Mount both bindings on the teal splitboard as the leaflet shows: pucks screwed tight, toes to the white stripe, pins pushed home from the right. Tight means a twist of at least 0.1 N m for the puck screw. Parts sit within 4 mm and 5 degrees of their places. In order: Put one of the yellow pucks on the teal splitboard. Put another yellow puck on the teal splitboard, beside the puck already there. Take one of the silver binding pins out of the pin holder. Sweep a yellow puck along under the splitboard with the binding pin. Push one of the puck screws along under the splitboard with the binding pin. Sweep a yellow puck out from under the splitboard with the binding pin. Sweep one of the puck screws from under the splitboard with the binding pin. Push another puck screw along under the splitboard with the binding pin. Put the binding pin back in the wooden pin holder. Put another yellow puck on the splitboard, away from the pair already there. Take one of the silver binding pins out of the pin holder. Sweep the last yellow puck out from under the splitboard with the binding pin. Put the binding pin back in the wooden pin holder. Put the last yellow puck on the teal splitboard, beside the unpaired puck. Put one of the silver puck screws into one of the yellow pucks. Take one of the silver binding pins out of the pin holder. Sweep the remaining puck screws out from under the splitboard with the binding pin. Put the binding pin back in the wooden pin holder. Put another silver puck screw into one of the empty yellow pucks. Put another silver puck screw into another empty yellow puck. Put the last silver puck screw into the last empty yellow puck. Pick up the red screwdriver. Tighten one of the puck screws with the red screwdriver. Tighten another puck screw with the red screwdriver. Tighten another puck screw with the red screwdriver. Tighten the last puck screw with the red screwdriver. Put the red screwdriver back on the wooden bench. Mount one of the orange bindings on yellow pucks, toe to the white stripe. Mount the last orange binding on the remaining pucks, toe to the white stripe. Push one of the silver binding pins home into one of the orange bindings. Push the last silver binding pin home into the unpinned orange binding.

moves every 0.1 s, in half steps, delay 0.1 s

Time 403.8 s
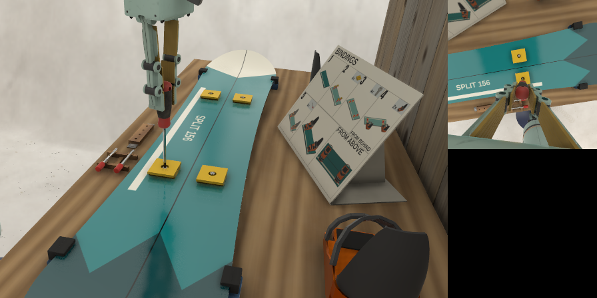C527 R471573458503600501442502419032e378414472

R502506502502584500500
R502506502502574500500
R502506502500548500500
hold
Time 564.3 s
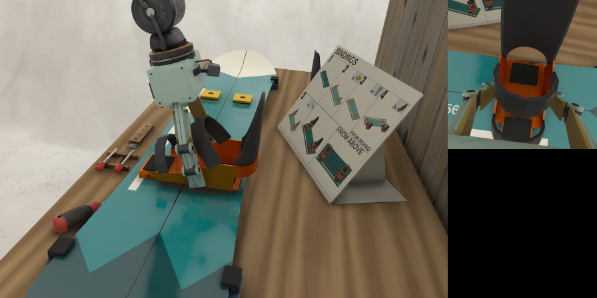C527 R493611454529596495484500401123e389444471

R488496502
R490496502
hold
hold
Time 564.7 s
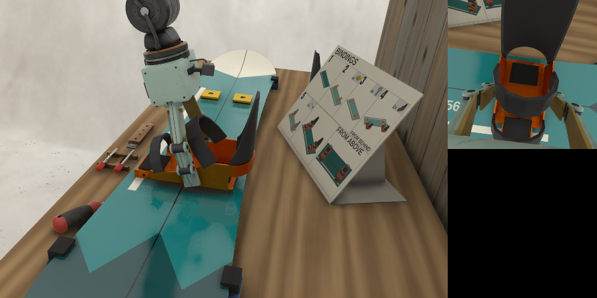C527 R491611455529596495483500401123e388442471

R492498501
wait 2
R496498501
R498500500500498502523
R500500500
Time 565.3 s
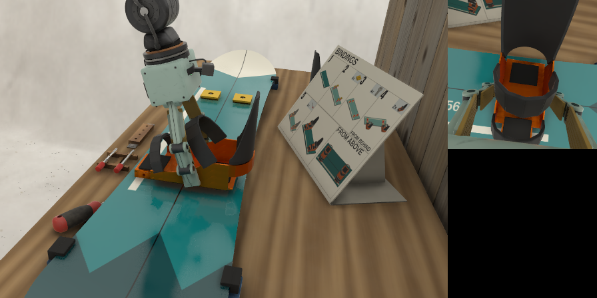C527 R491611455529596495483500401123e388442471

hold
hold
R498498500
R496478499
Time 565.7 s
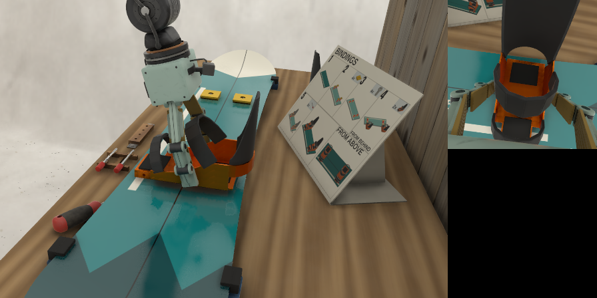C527 R491611455529596495484500401147e388443471

R494452501
R491424503
R490408502
R488398502
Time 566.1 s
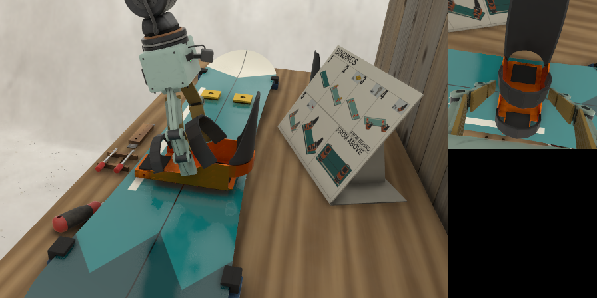C527 R490601455529596495484500401147e382438472

R490396500
R490396500
R490404500
R491420503
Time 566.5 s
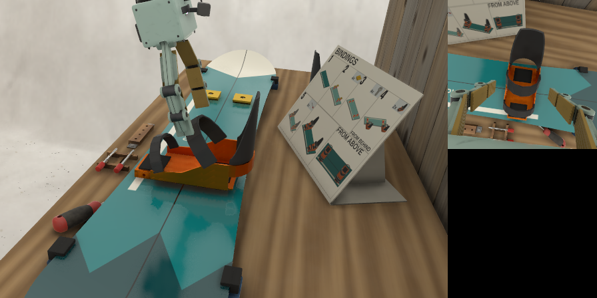C527 R487579455529596495484500401147e369428474

R496442501
R498466500
R500482500
R500494500
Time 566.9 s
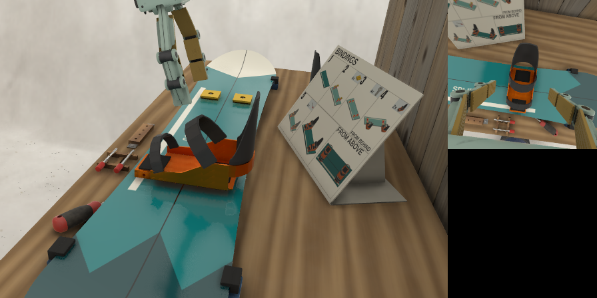C527 R486566455529596495484500401147e362424475

hold
hold
hold
B500499500
B500493500
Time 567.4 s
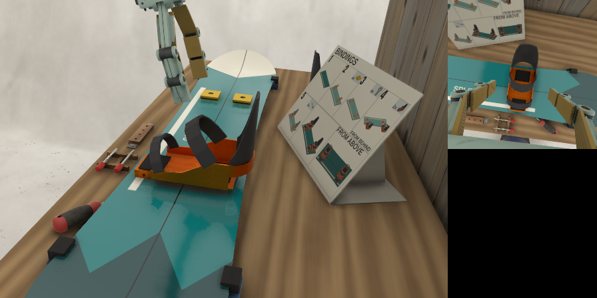C527 R486565455528596495484500401147e362424475

B500483500
B499471501
B499460501
B499451501
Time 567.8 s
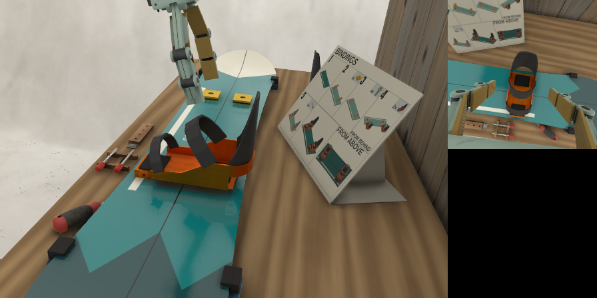C527 R494565454529596495484500401147e368424474

B498445500
B498440501
B499438501
B498438501
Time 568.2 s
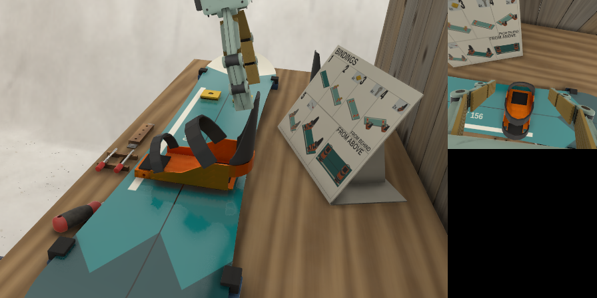C527 R518565451529596495485500401147e390424470

B498442500
B499447501
B498455501
B498464501
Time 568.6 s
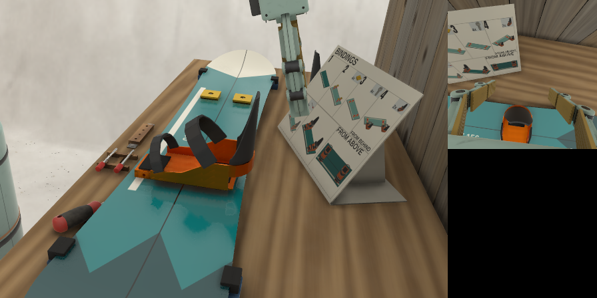C527 R542565447528596495485500401147e415424467

B500476500
B500489500
hold
hold
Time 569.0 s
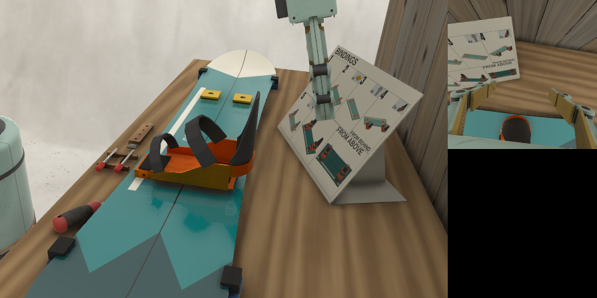C527 R551565445528596495485500401147e427424465

hold
hold
hold
R508486524496484501500
R516472549491466503500
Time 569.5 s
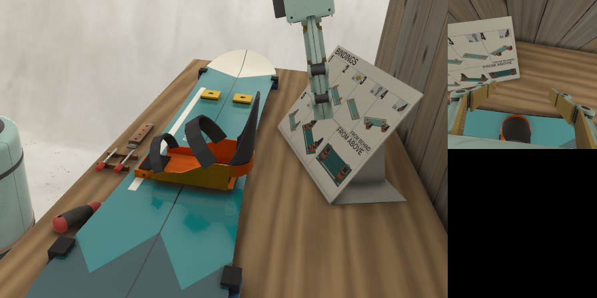C527 R550565446528596495485500401147e426424465

R523460573487450504500
R529456584487442504500
R532456592487438504500
R532460592487436504500
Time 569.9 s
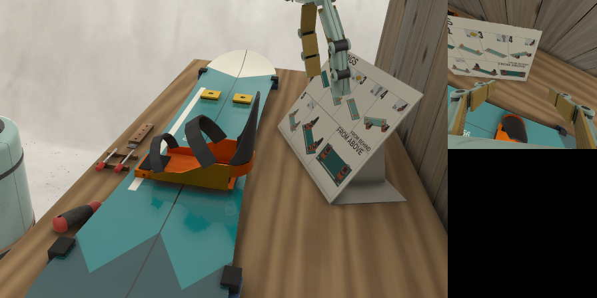C527 R555558459527596497518492402147e426424470

R532464592487436504500
R532466592487436504500
R531470594489436504500
R531472594489436504500
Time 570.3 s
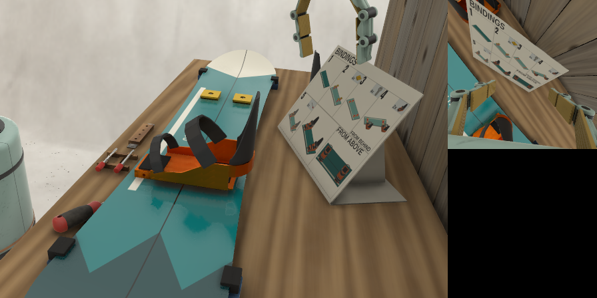C527 R561549479525597498561483423147e430426478

R531476594489436504500
R531480594489436504500
R531484594491436505500
R531486594491436505500
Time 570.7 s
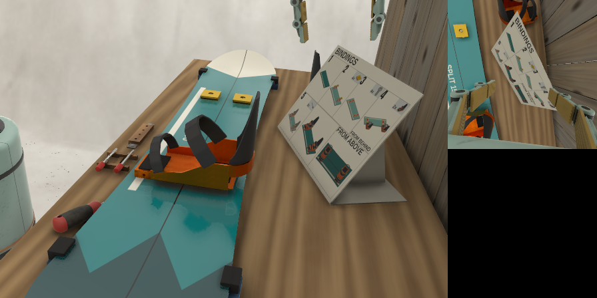C527 R568544499521598499591481462147e437430487

R531490594491436503500
R533494597491436503509
R533498595491436503500
R533502595491436503500
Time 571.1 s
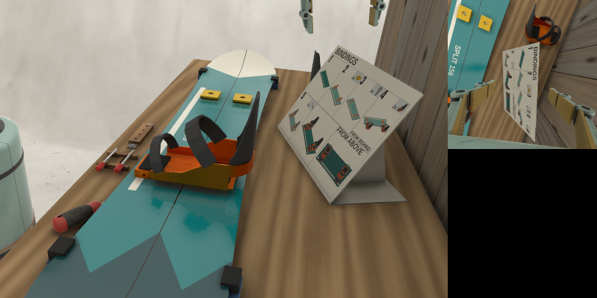C527 R574541519517599500598483510147e446438496

R533506597493436503500
R533508599493436503500
R535514597494436501500
R533516599494436501500
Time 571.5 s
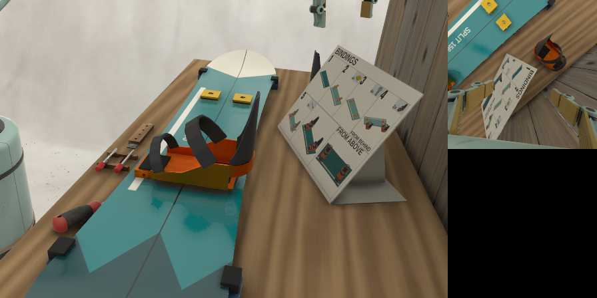C527 R581541540513599500582489556156e457449508

R535520597494436501500
R536524599494436501500
R535528599494436499500
R535534599496436497500
